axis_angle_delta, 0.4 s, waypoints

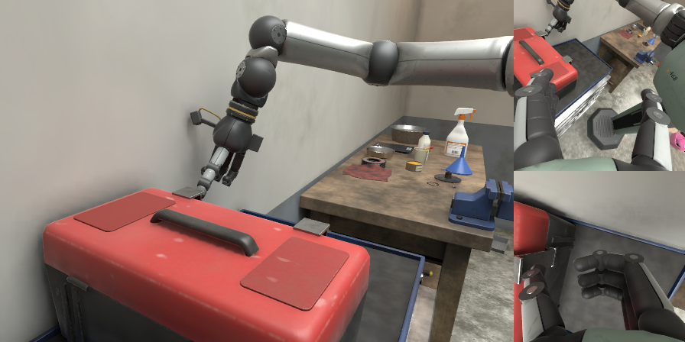R 615 -495 152, 36 1 -93, -41 -90 -16, 55, tips 0 -90 136, 23 -18 109, 0 -18 109, -23 -18 109. L 434 54 392, -19 -86 -47, -97 11 19, 126, tips 0 76 145, 23 -74 147, 0 -74 147, -23 -74 147. Camera 723 196 403, -26 -92 -30, -96 27 4

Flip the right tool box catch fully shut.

right position: -3.8 -1.6 6.1; rotation: -0.88 -0.46 0.10 0.5; gripper: 10.3; thumb: 0.0 2.5 0.9; index: 0.0 7.8 3.7; middle: 0.0 7.8 3.7; ring: 0.0 7.8 3.7
left position: -0.1 0.0 0.0; rotation: -0.36 -0.86 -0.36 0.1
